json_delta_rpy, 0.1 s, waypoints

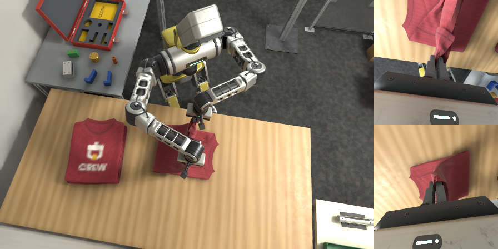R 532 -251 997, -3 -8 -100, -59 -81 9, 5. L 358 -124 997, -4 -8 -100, -59 -80 9, 7. Base. Camera 745 -376 2104, -33 17 -93, 44 90 1

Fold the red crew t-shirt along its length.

{"right": {"position": {"x": -2.7, "y": -5.4, "z": 6.0}, "rotation": {"roll": 0.0, "pitch": 0.3, "yaw": 0.7}, "grip": 0.04}, "left": {"position": {"x": -4.5, "y": -4.5, "z": 4.0}, "rotation": {"roll": 0.0, "pitch": 0.0, "yaw": 0.5}, "grip": 0.07}}
